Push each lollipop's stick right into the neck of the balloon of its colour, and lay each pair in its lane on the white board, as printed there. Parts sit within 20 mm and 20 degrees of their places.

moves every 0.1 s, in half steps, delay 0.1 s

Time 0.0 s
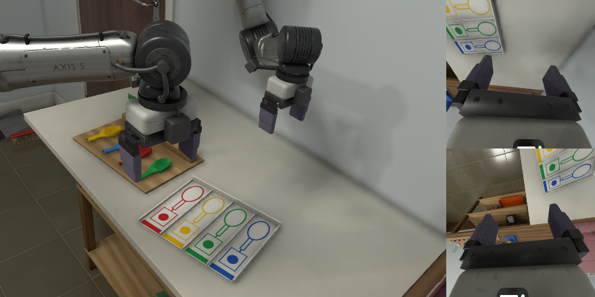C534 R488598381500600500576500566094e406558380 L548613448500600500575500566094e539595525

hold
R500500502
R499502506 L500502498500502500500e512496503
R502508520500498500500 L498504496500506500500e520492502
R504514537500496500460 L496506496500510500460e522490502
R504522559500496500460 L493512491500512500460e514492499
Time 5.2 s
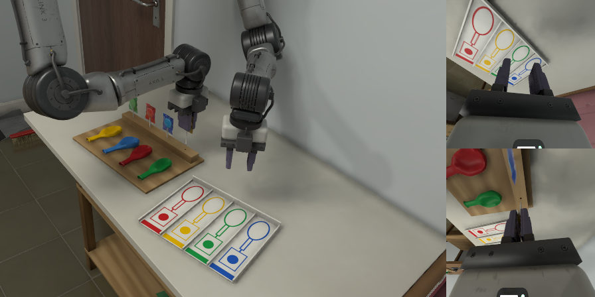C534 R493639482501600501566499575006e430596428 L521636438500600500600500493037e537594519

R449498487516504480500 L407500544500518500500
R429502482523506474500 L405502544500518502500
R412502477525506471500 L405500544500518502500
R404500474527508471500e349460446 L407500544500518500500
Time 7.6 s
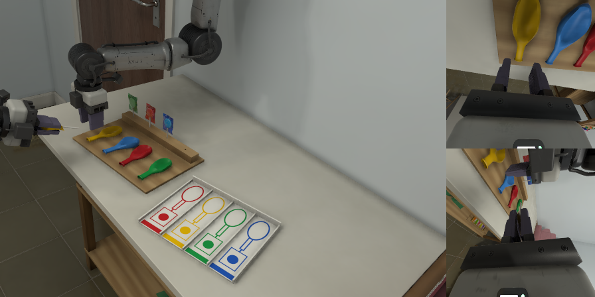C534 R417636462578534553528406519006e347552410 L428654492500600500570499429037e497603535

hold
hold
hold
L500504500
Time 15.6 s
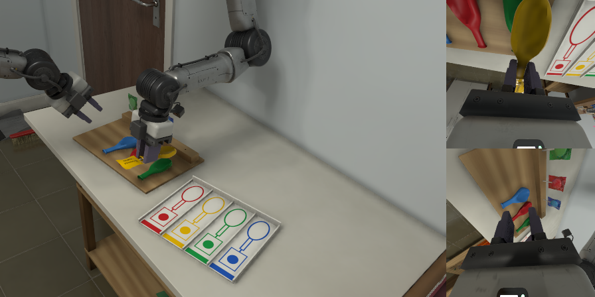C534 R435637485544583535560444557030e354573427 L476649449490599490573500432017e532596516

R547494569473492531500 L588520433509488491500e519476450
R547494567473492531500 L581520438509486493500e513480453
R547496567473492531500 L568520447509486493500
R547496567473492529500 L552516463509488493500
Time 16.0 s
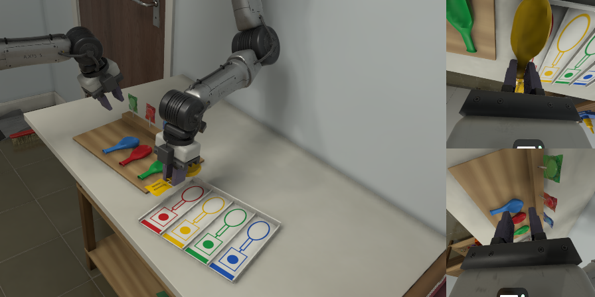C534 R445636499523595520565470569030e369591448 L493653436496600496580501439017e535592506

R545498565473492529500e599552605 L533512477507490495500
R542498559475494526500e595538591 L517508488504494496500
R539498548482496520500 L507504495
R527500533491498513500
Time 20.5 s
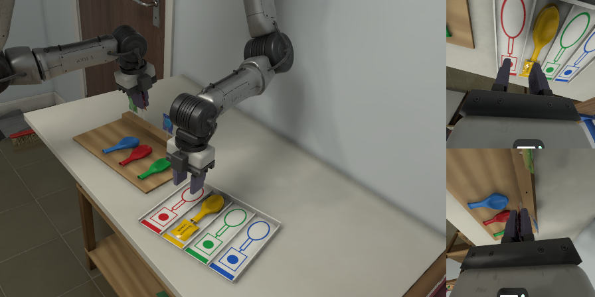C534 R458639498519597516567476570006e381594446 L495648432500600499582500442036e541593499

R443500432527508469500e405426389 L430502569502502500500
R443500432527508469500 L430500569
R443500432527508469500 L430500567
R443498430527508469500 L430500567
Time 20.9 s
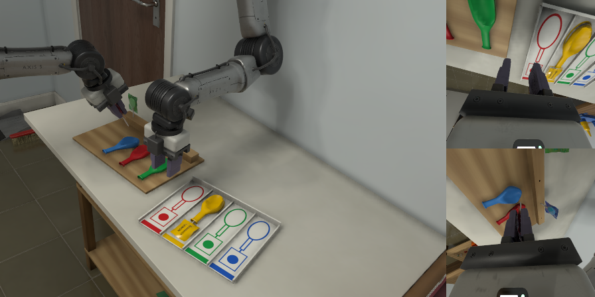C534 R446639484540586532562449560006e363577424 L480648446500600500581500442036e535597507

R441498431527508469500 L429502567500502500500e469514529
R443498430527506469500 L429502565e467514527
R445498430527506469500 L429508563e461514526
R445496432527508469500 L432512557
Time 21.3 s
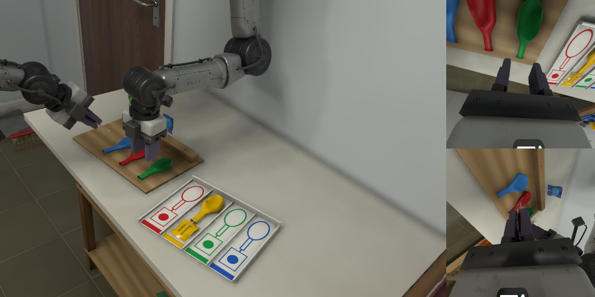C534 R434638469558568544551427545006e353559410 L466648459500600500581500441036e528600513

R448496438527508469500 L441520548
R455496447527508471500 L454524537
R470494459525506471500 L471524523
R481494474523506472500 L485518510500502500500
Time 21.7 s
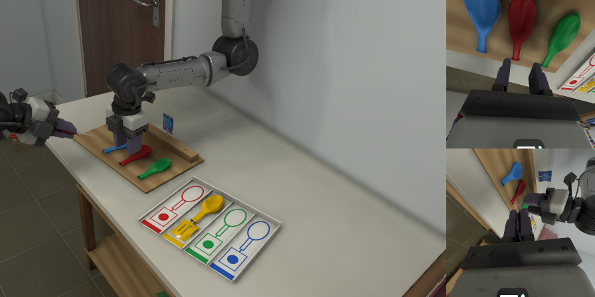C534 R424637458573545551536411527006e352551404 L456653467500600500581500441036e521602517

R491494487516504480500 L494512503
R498496498509502489500
R502498500
hold
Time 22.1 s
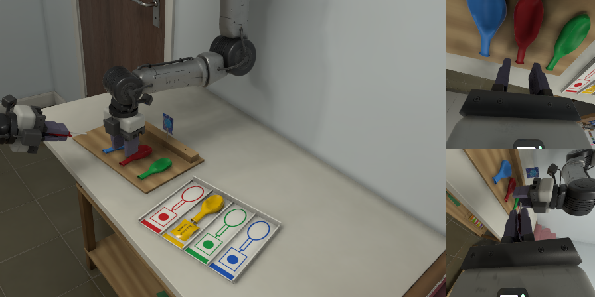C534 R423637456578534553527406519006e352552404 L455654468500600500580500440036e520602517

hold
hold
L500506500500498500500
L500512500
L500528500500498500500
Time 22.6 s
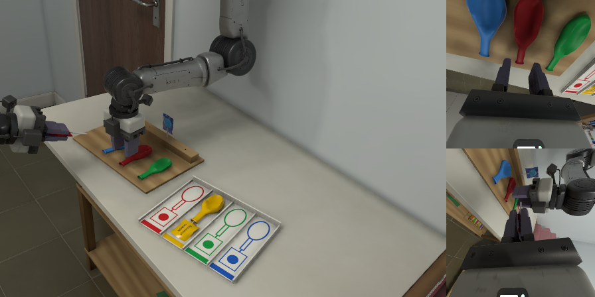C534 R423637456578534553527406519006e352552404 L455655468500600500581500441036e520602517

L500540500500498500500
L500544500500498500500
L500536500500498500464
L500522498
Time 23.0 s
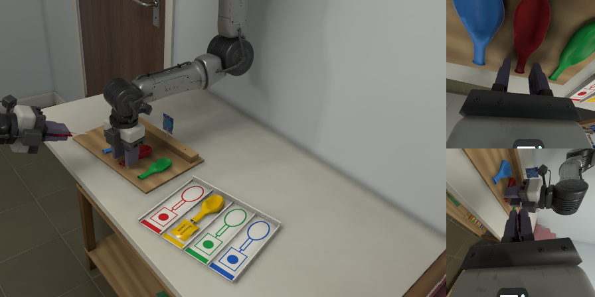C534 R423637456578534553527406519006e352552404 L455664468500600500582500442036e518602517

L500510500
hold
hold
L500500500
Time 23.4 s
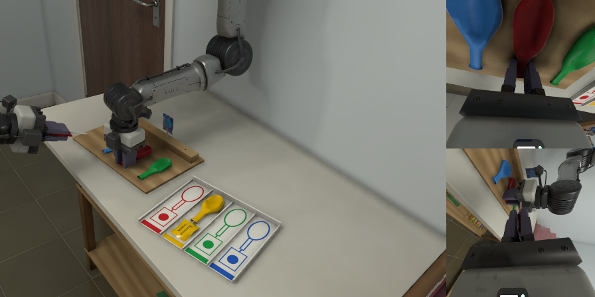C534 R423637456578534553527406519006e352552404 L455665468500600500582500442014e518602517

hold
hold
L500498500
L500492500
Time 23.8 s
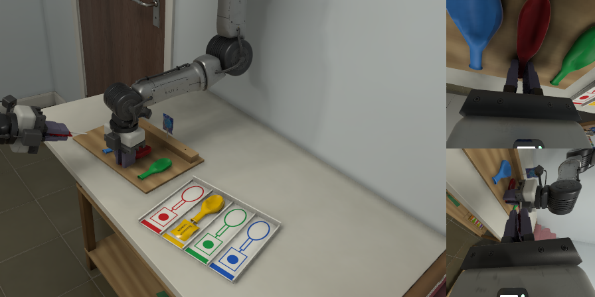C534 R423637456578534553527406519006e352552404 L455665468500600500582500442013e518602517

L500482500
L498466500498502502500
L496452502498504502500
L489444507493512507500e520498502
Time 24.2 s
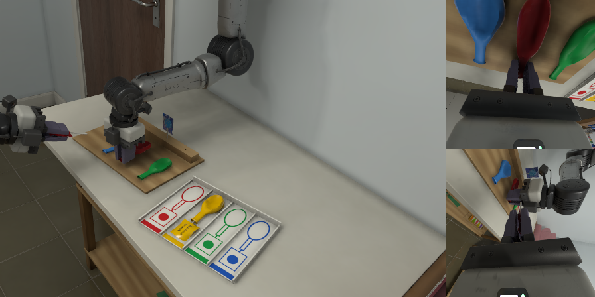C534 R423637456578534553527406519006e352552404 L455658468499600499581500441013e519602518

L479442510487518513500e526496503
L472452513482524518500
R504502502 L470466515482528520500
R511506509 L472482515482530520500
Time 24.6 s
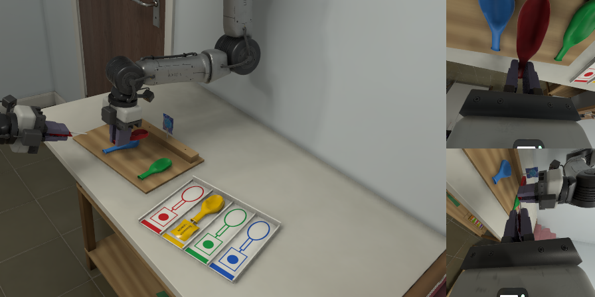C534 R423637456578534553528406519006e353552404 L450648470487599489570502429013e525601519

R522510516 L477492512482528518500
R532514522 L485498506484522516500
R536514524 L492500503489516513500
R530512519 L496500500493510507500
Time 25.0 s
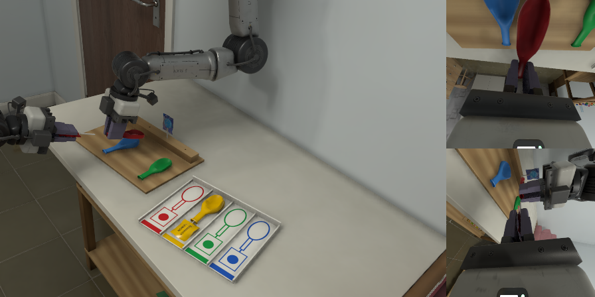C534 R429639460578534553527406519006e355558406 L446647472474595482558500418013e530601520

R519508514
hold
hold
hold
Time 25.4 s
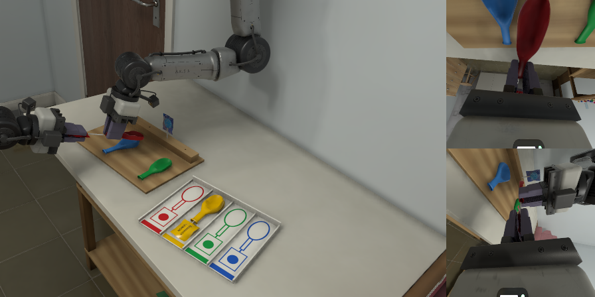C534 R431640462578534553528406519006e356560407 L446647472472594481556500417013e530600520

hold
R502500500
R502500502
R507502507
R513506511
R521508514
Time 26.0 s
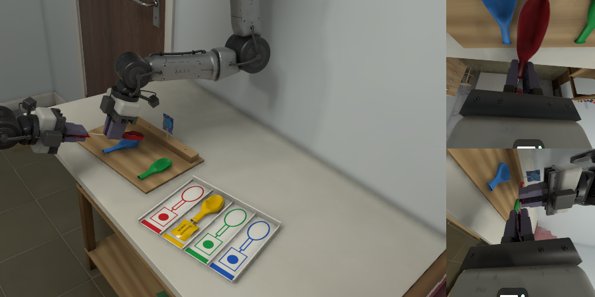C534 R432641463578534553528406519006e356561408 L446647472472594481556500417013e530600520

R523510514
R525510515
R524510517
R524510519
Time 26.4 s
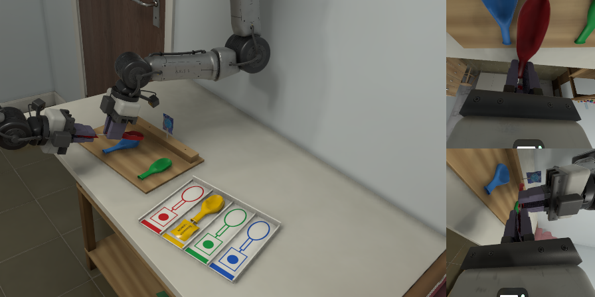C534 R437643466578534553528406520006e358565410 L446648472473594481556500417013e530600520

R522510516
R513506511
R508504505
hold
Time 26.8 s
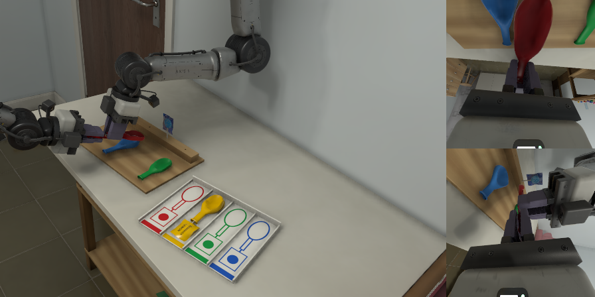C534 R440644468578534553527406519006e360568411 L446648472472594481556500417015e531600520

R502500502
R500498500
R496498500
R496498500
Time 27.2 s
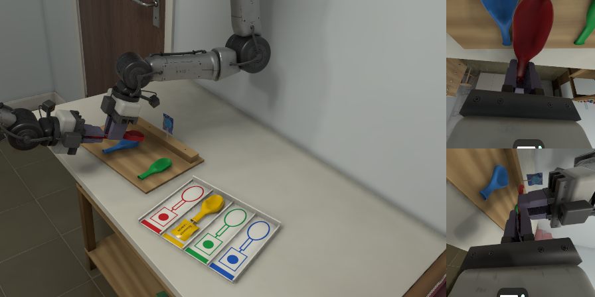C534 R440644468578534553527406519006e360568411 L446648472472594481556500417017e530600520

hold
hold
R500500500502500500500
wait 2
R500500500500500500513
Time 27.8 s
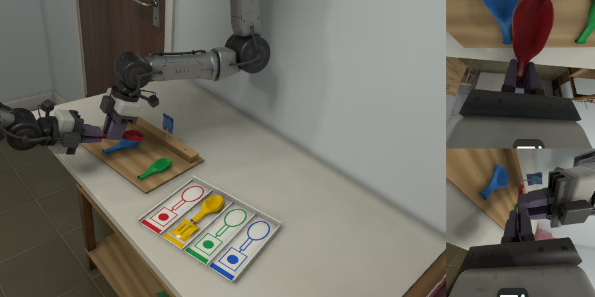C534 R440644468578533553527406519006e360568411 L446647472472594481556500417017e530600520

hold
hold
hold
hold
hold
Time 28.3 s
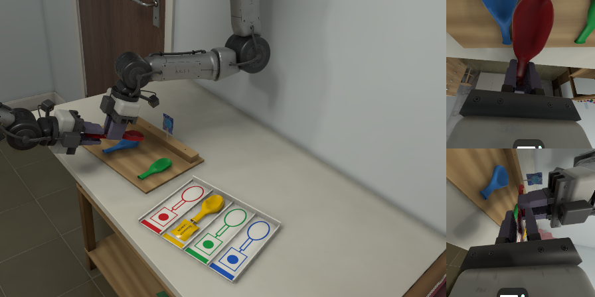C534 R440644468578533553527406519019e360568411 L446647472472594481556500417017e530600520

R498500500
R494498495
R485494490
R468484478
R451478467500500502511
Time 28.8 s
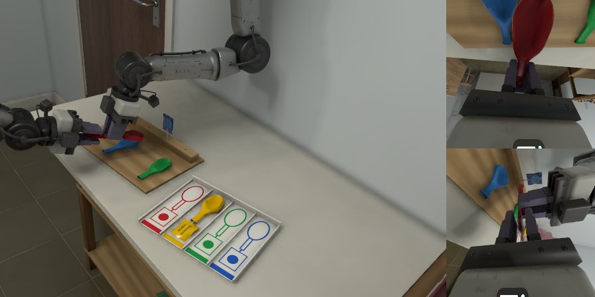C534 R438643467578533553527406519019e358565410 L446647472472594481556500417017e530600520

R448480464498498504500 L505500494502498498500
R457484471493498507500 L513500489502494496500
R473492491486496515500 L529500477505490492500
R485498508479494524500 L544502462507486491500
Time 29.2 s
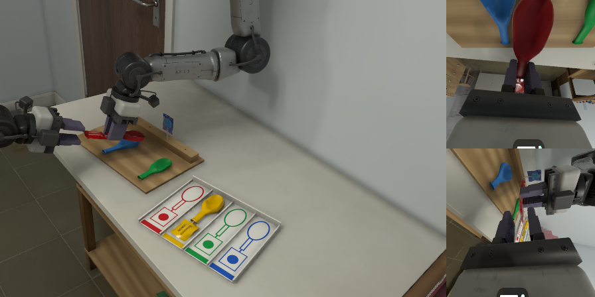C534 R429639461577537553530407521030e355557406 L447647471474595482558500418017e530600520

R495502526475494527500 L562502444509486489500
R504500541473494529500 L575502436509486489500
R514500562473492529500 L582502430509486489500
R522500573475492529500e494540556 L582506428509484489500e529484455
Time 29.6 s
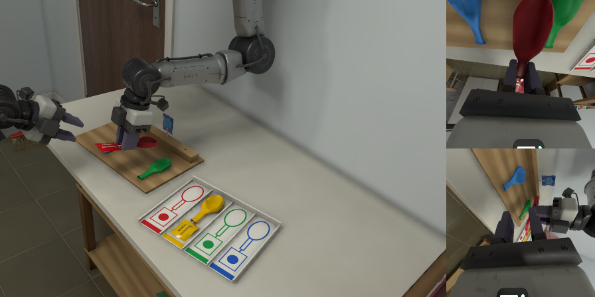C534 R428639467564561547547421539030e350556411 L461648459483597485566500425017e535598513

R530500578475494529500e503554567 L582512426509484489500
R532498580473494531500 L583520424509484489500
R531498582473492531500 L582528430511486491500
R529498584473492531500 L577532434511486491500
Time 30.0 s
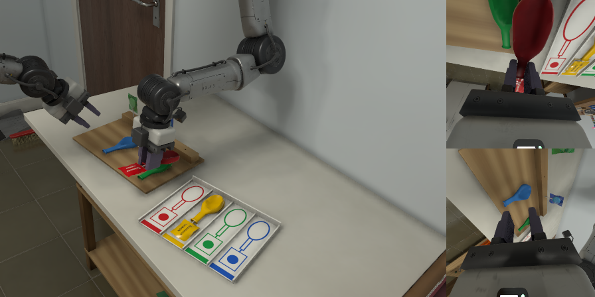C534 R434639483547581536559441555030e352568427 L478651443492599491574500433017e539595504

R532498580473492531500 L569530441509486491500
R529498582473492531500 L553528453509486491500
R529498582473492531500e557562621 L535522472509488493500
R530498580473494531500e565552622 L520516484507492495500
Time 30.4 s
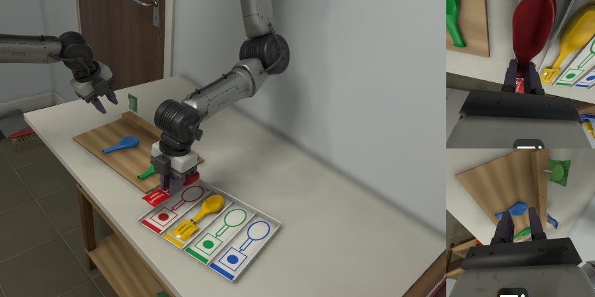C534 R440639500526594522566466567030e361582451 L490657432498600498580500441017e539593497

R534500574473494529500e572544620
R535500570475492529500e574534615 L502504498
R532498558479494524500e567524590
R530498543486496517500
